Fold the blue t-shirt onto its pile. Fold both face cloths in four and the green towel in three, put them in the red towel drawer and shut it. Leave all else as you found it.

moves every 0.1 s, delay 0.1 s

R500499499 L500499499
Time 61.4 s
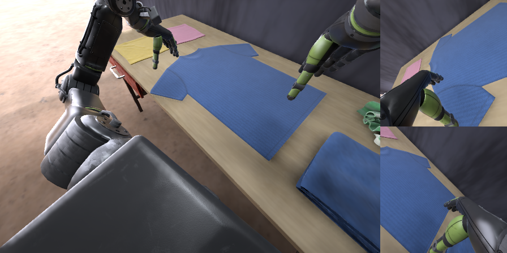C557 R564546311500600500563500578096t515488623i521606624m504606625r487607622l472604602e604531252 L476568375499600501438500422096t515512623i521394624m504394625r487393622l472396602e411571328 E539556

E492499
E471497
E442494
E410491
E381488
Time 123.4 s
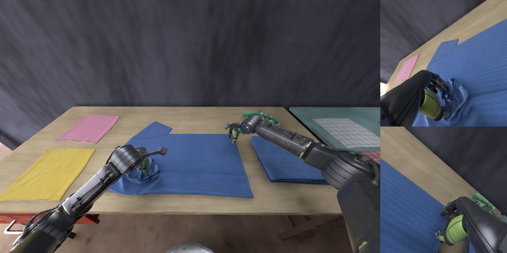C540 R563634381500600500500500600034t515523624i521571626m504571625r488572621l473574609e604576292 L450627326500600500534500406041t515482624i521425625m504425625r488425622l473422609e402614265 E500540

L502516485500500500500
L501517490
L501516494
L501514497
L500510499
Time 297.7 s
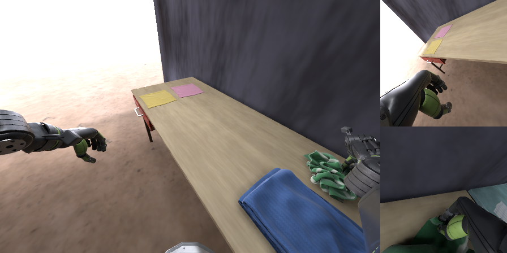C540 R693640334504599510595500470000t515535625i521551626m505549625r487547622l473549609e612575286 L420588317500600500494500400031t515477624i521430625m504430625r487429621l473427609e366555239 E500540

Rm500491496
Ri497480490
Rm499490495
hold
Rt504536483
hold
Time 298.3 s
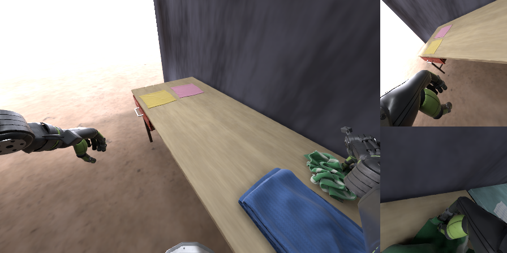C540 R693640334504599510595500470000t515536625i521551626m504549625r487547622l473549609e612575286 L420588317500600500494500400031t515477624i521430625m504430625r487429621l473427609e366555239 E500540

hold
R500498500e505498495
R500495500e511496489
R499490499
R498483498
R496477498500499500500
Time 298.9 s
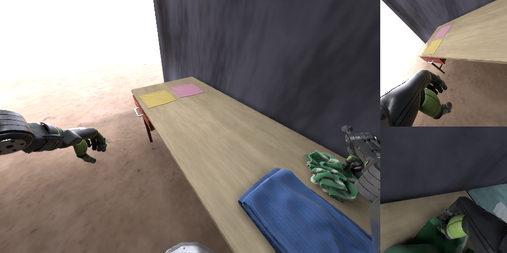C540 R692636334504599510595499470000t515536625i521551626m504550625r487547622l473549609e618571278 L420588317500600500494500400031t515477624i521430625m504430625r487429621l473427609e366555238 E500540

R493475499500498500500
R491475499500496498500
R490476499500495497500
R490476498500494496500
R489476499500493496500
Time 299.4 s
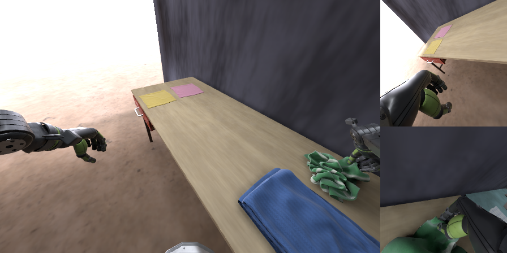C540 R688623334508599510597495477000t515537625i521551626m504550625r487547622l473549609e626565266 L420588317500600500494500400031t515477624i521430625m504430625r487429621l473427609e366555239 E500540

R488476499500494496500
R488476499500494496500
R488476499500494496500
R489477499499494496500
R490480499499494497500
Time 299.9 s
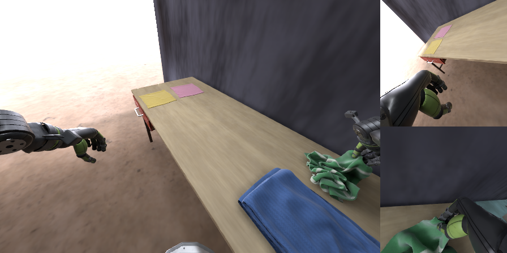C540 R682611334515598510598487489000t516537625i521552626m504550625r487547622l473549609e630561258 L420588317500600500494500400031t515477624i521430625m504430625r487429621l473427609e366555239 E500540

R491483499500495498500
R494486499500497498500
R495490500500498498500
R497494500
R499497499
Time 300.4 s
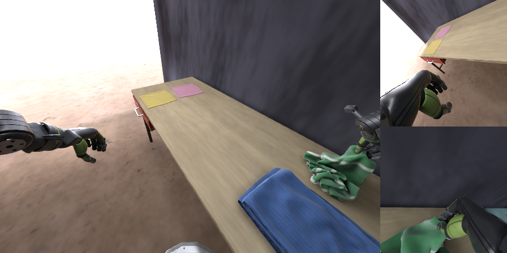C540 R679605334518598511598483495000t516537625i521552626m504550625r487547622l473549609e631559255 L420588317500600500494500400031t515477624i521430625m504430625r487429621l473427609e366555239 E500540

hold
hold
hold
hold
hold
